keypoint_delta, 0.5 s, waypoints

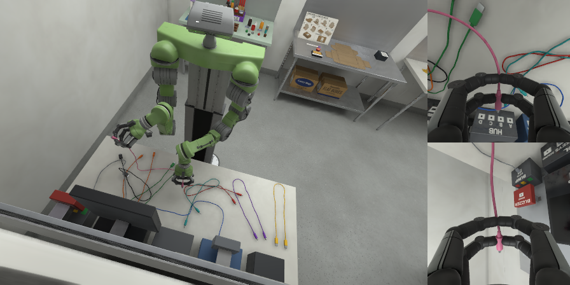R -341 780 519, -80 49 -36, 41 0 -91, 0, tips 18 -6 131, 18 4 130, -18 11 129, -18 -10 129. L -31 1025 445, -2 98 -20, 100 2 -1, 0, tips 19 6 130, 18 -5 130, -18 -10 129, -18 10 129. Base. Camera 1124, 11 81 58, 99 -14 0

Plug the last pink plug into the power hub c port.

R531499486563523427578523439t501523479i500468468m500468473r500531472 L536401506483470422484471429t500478480i500533468m500531473r500468473 B500500500
